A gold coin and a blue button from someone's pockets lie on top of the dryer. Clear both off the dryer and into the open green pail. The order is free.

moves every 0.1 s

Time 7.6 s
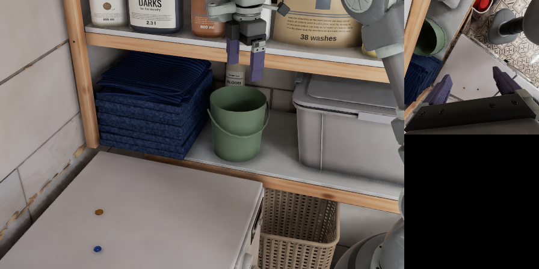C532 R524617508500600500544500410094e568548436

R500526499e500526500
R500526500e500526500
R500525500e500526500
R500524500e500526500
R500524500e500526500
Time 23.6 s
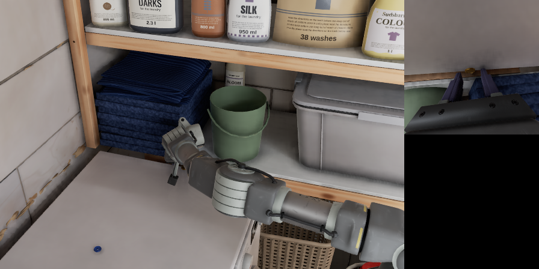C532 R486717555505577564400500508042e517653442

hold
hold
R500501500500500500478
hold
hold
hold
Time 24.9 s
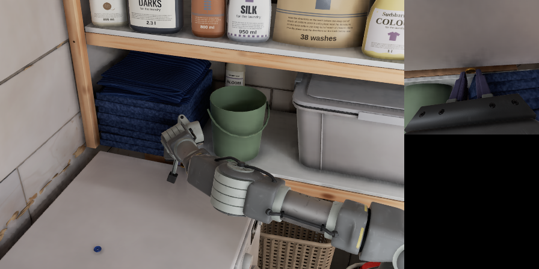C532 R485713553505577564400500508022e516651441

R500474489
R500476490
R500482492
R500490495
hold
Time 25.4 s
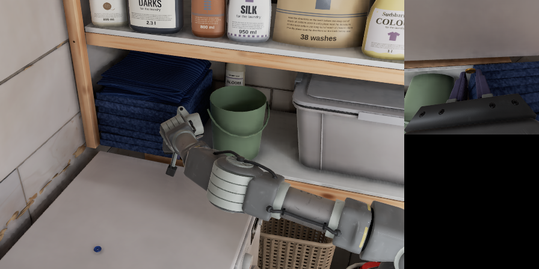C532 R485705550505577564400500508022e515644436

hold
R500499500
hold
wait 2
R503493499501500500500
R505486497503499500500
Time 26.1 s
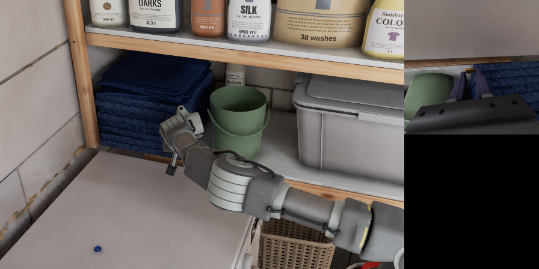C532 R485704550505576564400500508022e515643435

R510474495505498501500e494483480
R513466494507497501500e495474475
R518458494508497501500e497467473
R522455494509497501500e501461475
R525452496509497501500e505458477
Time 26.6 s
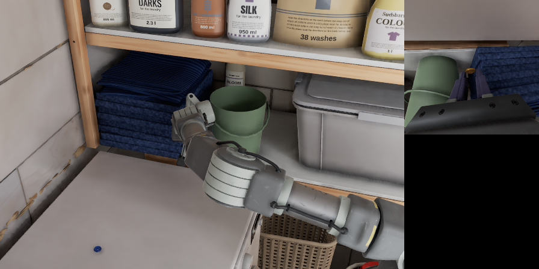C532 R492688547501569573400497503022e513632426

R527451498509497502500e509456481
R529452501510496501500
R529455502510496501500
R530459505510496501500
R530463509510497502500
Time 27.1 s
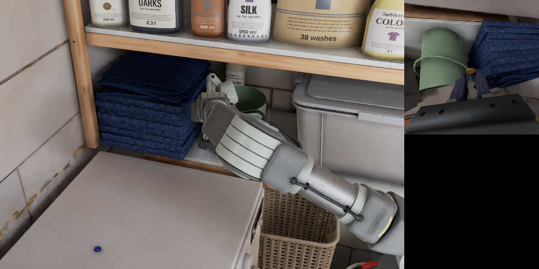C532 R504668548494557582400495497022e520611420

R531469513510497502500
R531476515510497501500
R529483517509496501500
R527489519509496502500
R522495519509496502500
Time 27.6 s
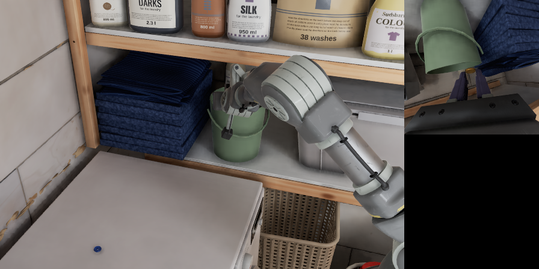C532 R517660555489545589401494491022e539590432

R518500518508497502500
R514506515506497502500
R511508514505497501500
R510509511504498501500
R507509509504498501500
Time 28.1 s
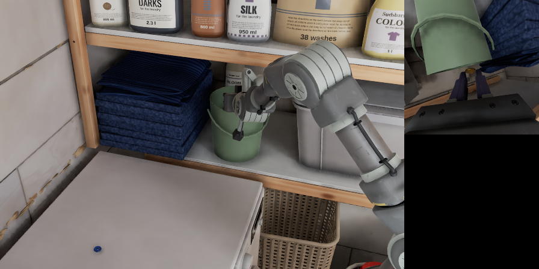C532 R523663562485536592401493487022e550588444

R506508506
R505506505
R503504503501499500500
hold
hold
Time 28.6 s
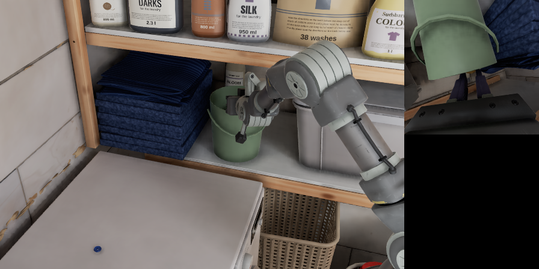C532 R524665563483534593401493485022e552589448

hold
R500499499500500500520
hold
hold
hold
hold
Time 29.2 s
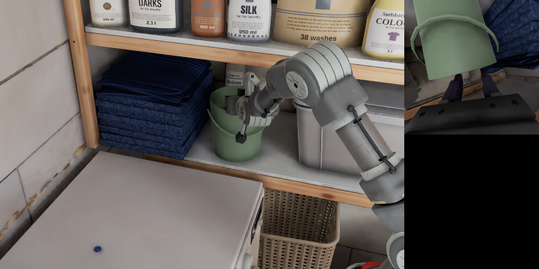C532 R524665563483534593401493485042e552589448

R500500500
R500499499
R496496495499499499500
R490491489498497498500
R480486480497494497500
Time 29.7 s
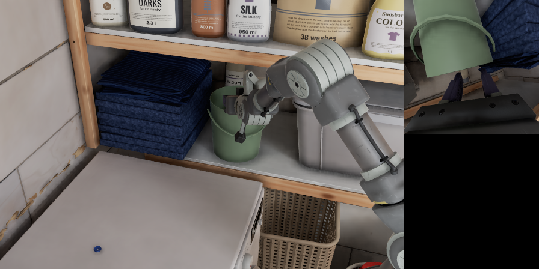C532 R522663561482536592402494483042e552588446

R472483472496492496500
R463484463495489495500
R458487456494487494500
R455493452493486494500
R454498451493486494500
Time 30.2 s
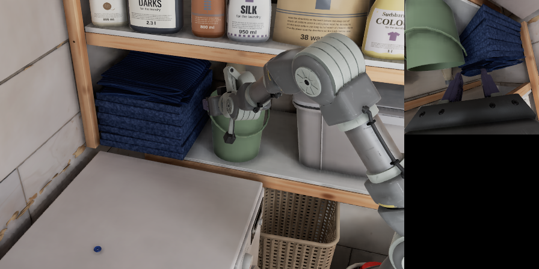C532 R505658544470545584406500466042e552581435

R454504451493487494500
R454509450493487493500
R455513450493487493500
R456516450493487494500
R456519452494487494500
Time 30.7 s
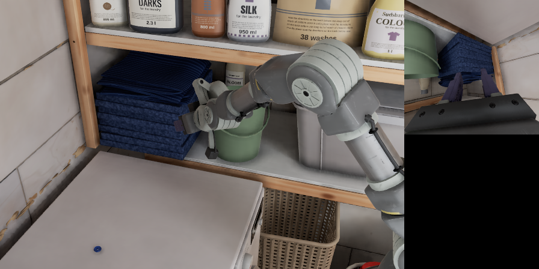C532 R486663522460556572414504449042e548580424

R456521452494487494500
R457523452494487494500
R458526452493487494500
R459528454493487494500
R459529454493487494500
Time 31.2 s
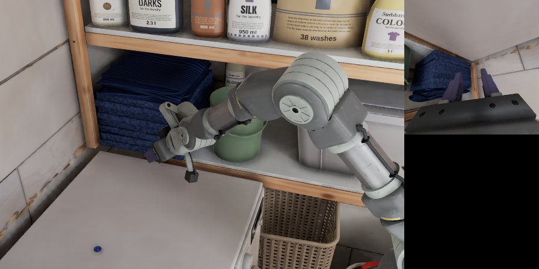C532 R467673502453566558426506433042e542583418

R460531455494487494500
R460531455494487495500
R461533456493487494500
R461535457493486494500
R461537458493486494500
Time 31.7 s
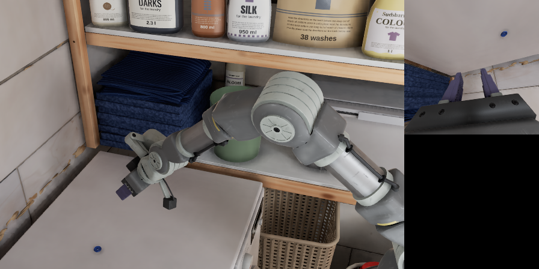C532 R450688483450576542441506419042e533591417

R462538460493486494500
R465538464493486494500
R468536468493487494500e481529509
R474533474494488496500e483528509
R478528479495490496500e486525508
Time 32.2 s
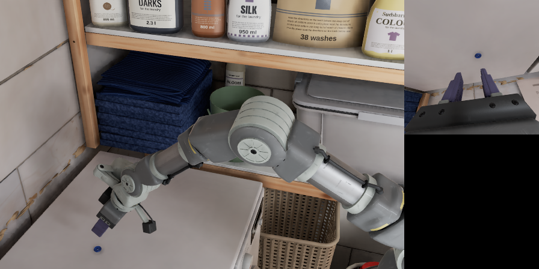C532 R436704468451584524458502409042e524603420

R484521485496492498500e490520509
R489514492497495498500e494514508
R494508496
hold
hold
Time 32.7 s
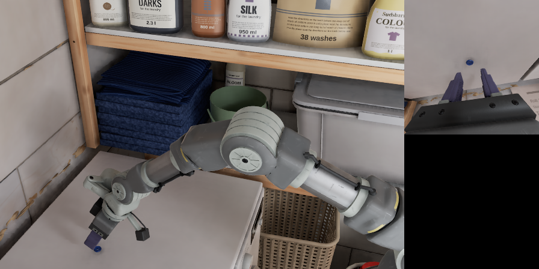C532 R432709465452585519464500407042e521609422

hold
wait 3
R499504500
R497508501
R495513502500499500500
R494516503
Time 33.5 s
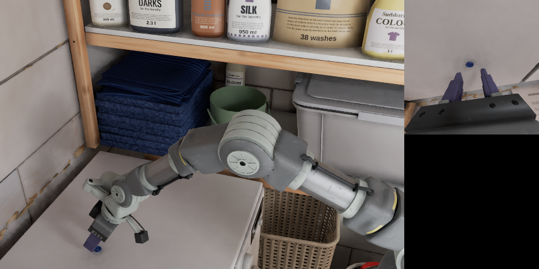C532 R431712465451586518464500407042e520611423

R495516502
R497515501
R499511501
R500508501
hold
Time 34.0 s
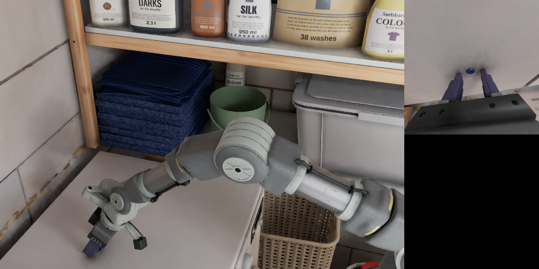C532 R430717466451585518465500406042e518616424

hold
R500502500
hold
hold
R500502500500500500475
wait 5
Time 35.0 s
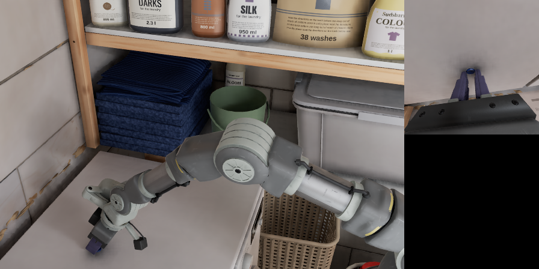C532 R430717466451585519464500407019e518616424

R499500500
R499497500
R500490500
R501481501
R503475502
